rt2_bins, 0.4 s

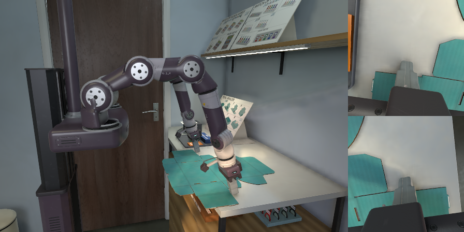R 536 -262 895, 28 0 -96, -1 -100 -1, 0. L 538 176 897, 27 -1 -96, 0 -100 1, 0. Base. Camera 133 -967 1363, 22 95 -22, 97 -23 0

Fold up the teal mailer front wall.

0 127 128 128 128 128 128 255 128 128 128 128 128 128 255 128 128 128
